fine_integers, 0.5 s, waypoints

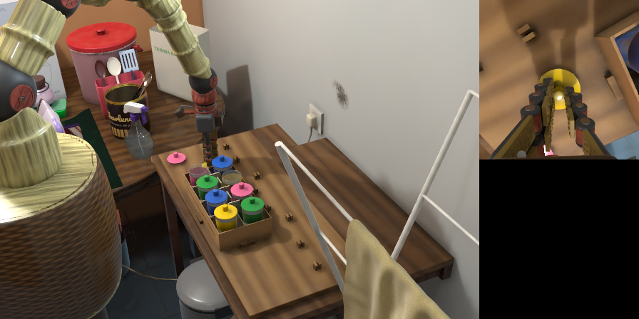R 498 400 54, -1 0 -100, -34 -94 0, 13. Base. Camera 253 -1132 1085, 18 81 -56, 97 -25 -5
49823,40007,5415,-30947,5403,82,1274,0,0,0

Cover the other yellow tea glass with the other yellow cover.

50071,38236,13474,-30920,5392,45,911,24,85,0
